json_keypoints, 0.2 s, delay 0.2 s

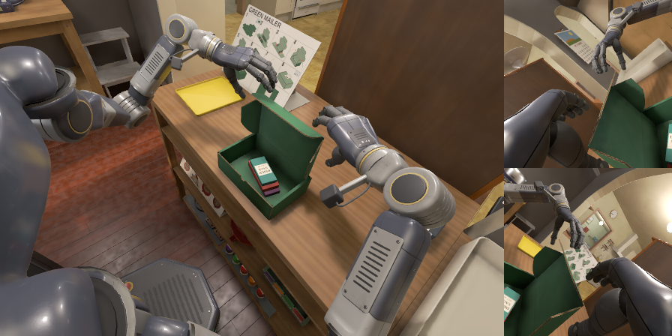R 555 -64 1124, 27 53 -81, 12 81 57, 78, tips 15 2 126, 21 92 126, 4 98 125, -12 97 122, -28 98 106. L 525 181 1115, 44 -40 -80, -38 73 -57, 85, tips 15 3 124, 21 -97 126, 4 -97 125, -13 -98 121, -27 -94 107. Base. Camera 204 -292 1485, 37 51 -77, 86 -51 7
{"right": {"points": [521.8, -126.9, 1220.3, 548.7, -103.5, 1095.7, 560.7, -24.1, 1151.6], "thumb": [15.2, 2.3, 125.8], "index": [21.1, 92.5, 126.0], "middle": [4.2, 97.7, 125.2], "ring": [-12.4, 97.4, 121.8], "little": [-27.5, 97.8, 105.7]}, "left": {"points": [471.3, 229.4, 1210.9, 504.9, 219.3, 1084.8, 544.2, 143.0, 1144.9], "thumb": [15.1, 3.0, 124.3], "index": [21.0, -96.9, 125.5], "middle": [3.6, -96.7, 125.3], "ring": [-13.0, -97.6, 121.4], "little": [-26.8, -94.4, 107.2]}, "base": [0.0, 0.0, 0.000]}

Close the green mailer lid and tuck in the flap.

{"right": {"points": [528.7, -80.1, 1186.1, 555.9, -58.9, 1059.8, 568.7, 25.6, 1120.1], "thumb": [15.2, -3.0, 124.5], "index": [21.2, 96.6, 126.1], "middle": [4.2, 96.9, 125.2], "ring": [-12.4, 97.1, 121.8], "little": [-27.3, 97.6, 105.9]}, "left": {"points": [476.5, 208.6, 1185.2, 510.6, 198.4, 1059.1, 550.0, 122.3, 1119.6], "thumb": [15.2, 3.0, 124.3], "index": [20.9, -97.1, 125.5], "middle": [3.6, -96.9, 125.3], "ring": [-12.9, -97.8, 121.4], "little": [-27.3, -98.0, 106.0]}, "base": [-0.1, 0.1, 0.000]}
